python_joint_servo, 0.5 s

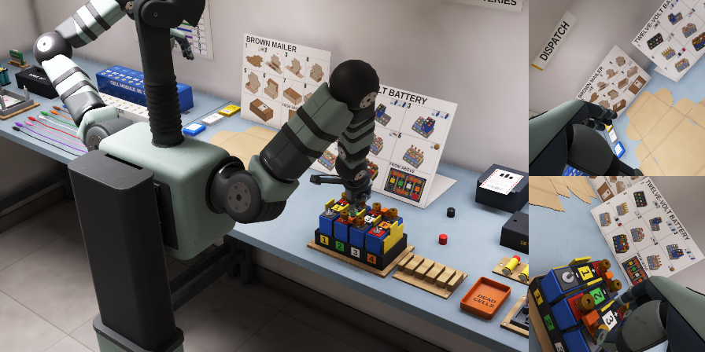R joints 156 29 -3 138 2 16 -40, 417 -228 146, 0 1 -100, 95 31 0, 17, tips 13 19 104, 13 60 105, 6 36 62, -8 34 55. L joints 170 60 50 103 84 -19 -53, 434 358 401, 0 0 -100, -100 0 0, 81, tips 13 10 103, 18 -89 104, 3 -89 105, -11 -90 102. Torso joints 740. Base. Camera -823 -1017 1087, 66 57 -50, 63 -78 -6
right.servo_j([2.724, 0.511, -0.047, 2.411, 0.033, 0.285, -0.703])
right.gripper.move(0.017)
right.move_thumb(0.013, 0.019, 0.104)
right.move_index(0.013, 0.060, 0.105)
right.move_middle(0.006, 0.036, 0.062)
right.move_ring(-0.008, 0.034, 0.055)
left.servo_j([2.963, 1.043, 0.878, 1.794, 1.471, -0.337, -0.929])
left.gripper.move(0.081)
left.move_thumb(0.013, 0.010, 0.103)
left.move_index(0.018, -0.089, 0.104)
left.move_middle(0.003, -0.089, 0.105)
left.move_ring(-0.011, -0.090, 0.102)
torso.move(0.740)
base.move(0.000, 0.000, 0.000)

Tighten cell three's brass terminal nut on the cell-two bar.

right.servo_j([2.655, 0.664, -0.114, 2.317, -0.060, 0.154, -1.084])
right.move_thumb(0.012, 0.019, 0.104)
left.servo_j([2.965, 1.043, 0.878, 1.794, 1.473, -0.337, -0.929])
